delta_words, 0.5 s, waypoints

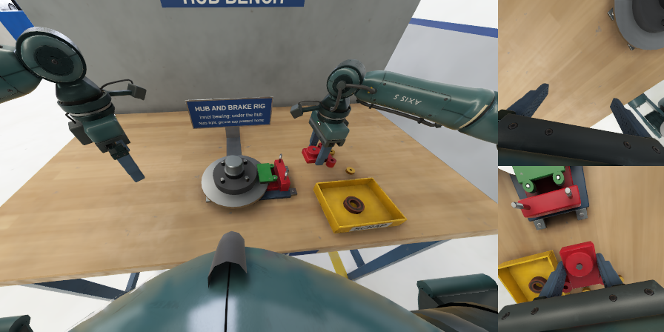R 198 330 368, 0 100 1, -10 -1 100, 51. L -278 270 277, 0 100 0, 65 0 -76, 110. Base. Head -5 46. Camera 413, 0 72 69, 100 0 0

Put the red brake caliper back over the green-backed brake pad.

R left 115 up 50 near 35 tipaway 0 close 12 L right 0 B500500500
